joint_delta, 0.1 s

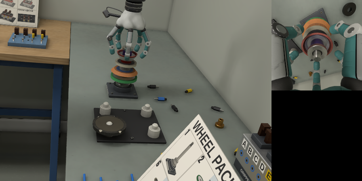R joints -6 45 84 0 51 20, 677 62 988, 1 0 -100, 97 -25 1, 95, tips 0 -56 147, 53 -17 146, 33 45 146, -33 45 146, -53 -17 146. Torso joints 772. Base. Camera 45 -884 1384, 53 73 -43, 84 -53 14

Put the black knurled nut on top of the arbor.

R499473497500532501501t500500500i501500500m500500500r500500500l499500500 B500500500
